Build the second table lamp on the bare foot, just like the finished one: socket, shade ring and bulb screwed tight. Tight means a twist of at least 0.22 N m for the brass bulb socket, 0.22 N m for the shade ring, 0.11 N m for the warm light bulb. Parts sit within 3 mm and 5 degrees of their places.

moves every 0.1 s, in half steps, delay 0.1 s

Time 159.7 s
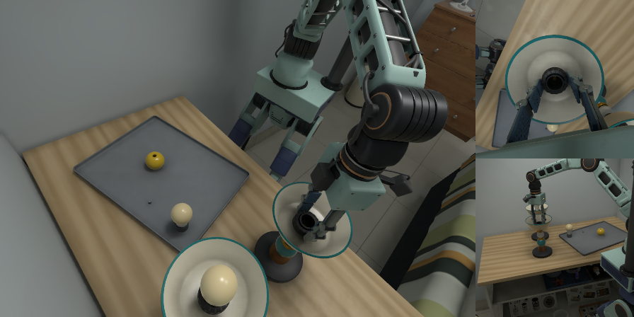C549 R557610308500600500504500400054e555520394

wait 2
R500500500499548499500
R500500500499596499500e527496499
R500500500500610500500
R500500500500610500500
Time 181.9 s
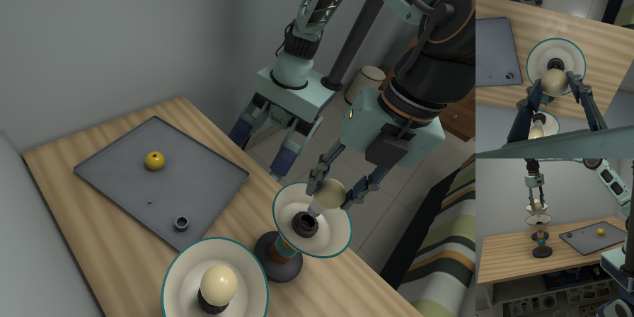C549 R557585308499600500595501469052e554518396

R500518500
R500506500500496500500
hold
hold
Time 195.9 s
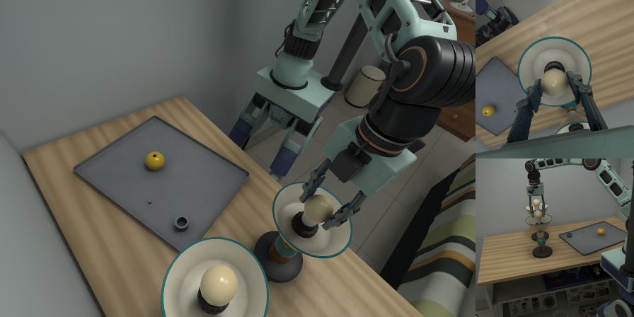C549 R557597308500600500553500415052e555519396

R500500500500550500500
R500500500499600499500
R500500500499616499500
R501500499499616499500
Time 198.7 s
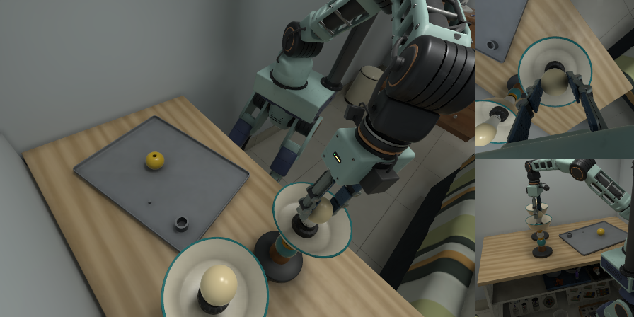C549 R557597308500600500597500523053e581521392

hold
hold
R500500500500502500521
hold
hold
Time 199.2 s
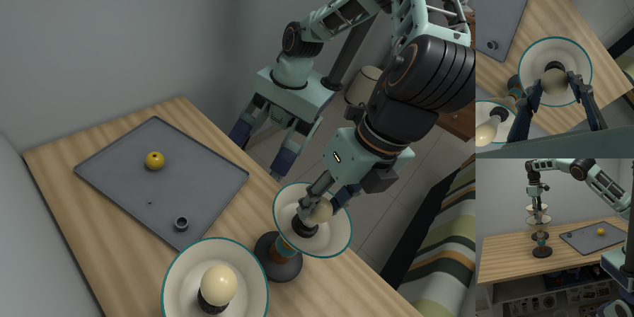C549 R557597308500600500597500522058e581521392

R501500501
hold
hold
R499492499
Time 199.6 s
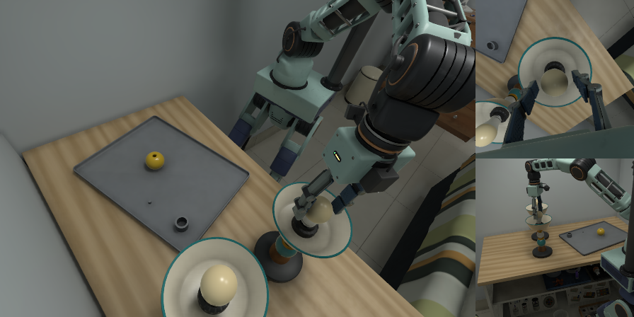C549 R557597308500600500598500522074e581521392

R500480500
R500458500
R500428500
R499412501
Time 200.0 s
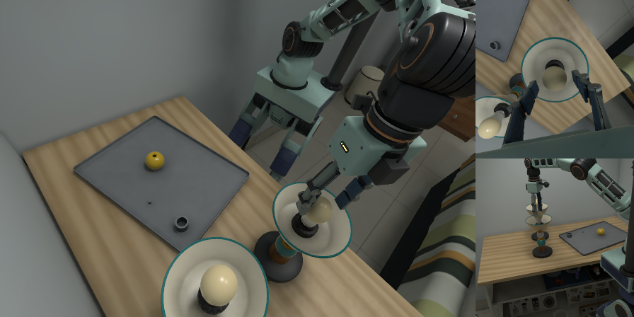C549 R557590308500600500598500522074e580521393

R499408501
R500424500
R503450500
R503476500
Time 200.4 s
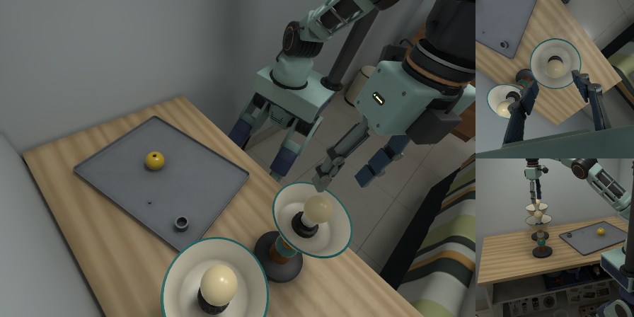C549 R557572308500600499598500522074e576521392

R500490500
hold
hold
hold
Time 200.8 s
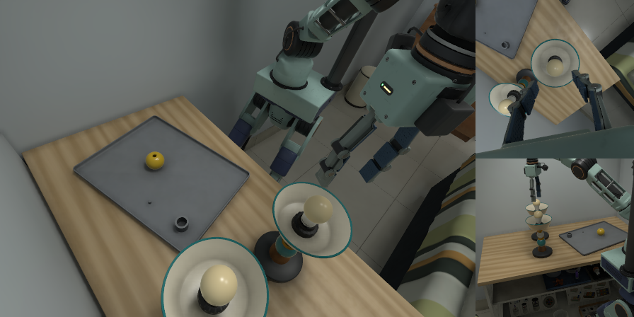C549 R557570308500600500598500522074e575521391

hold
hold
hold
hold
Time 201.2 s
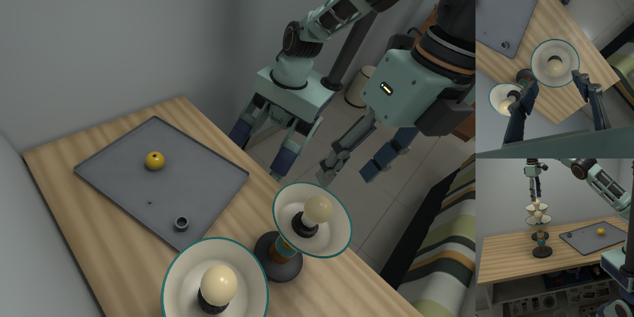C549 R557570308500600500598500522074e575522391

hold
hold
hold
hold
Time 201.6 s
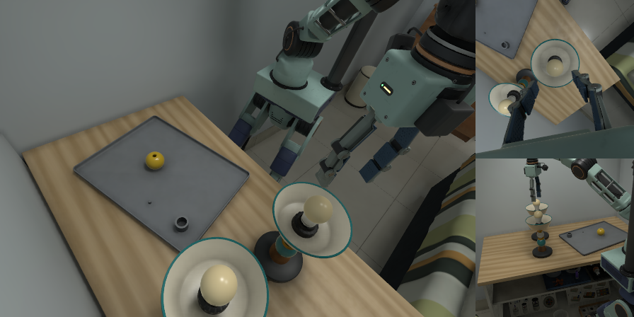C549 R557570308500600500598500522074e575522391

done
